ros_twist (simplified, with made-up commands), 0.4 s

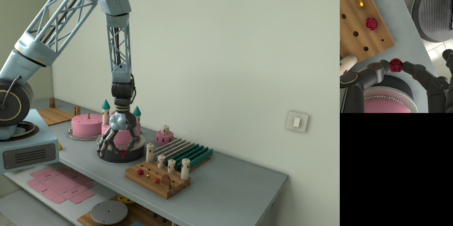R 486 76 129, 1 -1 -100, -97 24 -1, 21, tips 0 -24 176, 30 94 176, 0 20 177, -30 98 175. Base. Camera -15 -955 658, 56 77 -29, 82 -57 6

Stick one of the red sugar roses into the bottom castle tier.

twist: {linear: {x: -0.111, y: 0.200, z: 0.040}, angular: {x: -0.01, y: 0.01, z: -0.43}}
gripper: {position: 0.006}
thumb: {thumb_x: 0.000, thumb_y: 0.000, thumb_z: 0.000}
index: {index_x: 0.000, index_y: 0.000, index_z: 0.000}
middle: {middle_x: 0.000, middle_y: 0.000, middle_z: 0.000}
ring: {ring_x: 0.000, ring_y: 0.000, ring_z: 0.000}
cmd_vel: {linear: {x: 0.000, y: 0.000}, angular: {z: 0.000}}
